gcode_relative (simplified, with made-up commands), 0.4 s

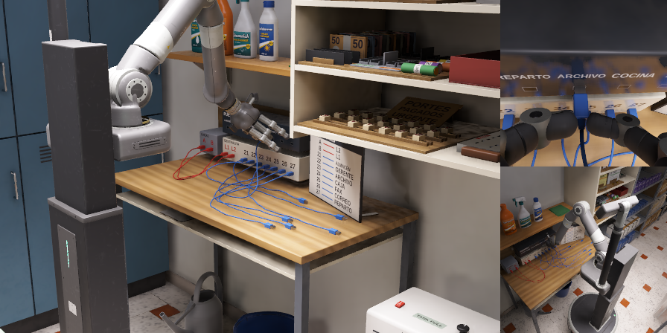R 678 76 972, 69 -15 -71, -12 -99 9, 7, tips 0 -18 159, 30 95 176, 0 13 160, -30 95 176. Camera -932 -1673 1544, 63 72 -27, 75 -66 0

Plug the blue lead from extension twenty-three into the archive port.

G91 G1 X11.9 Y-0.2 Z0.0 A0.0 B0.0 C0.0 S0.0
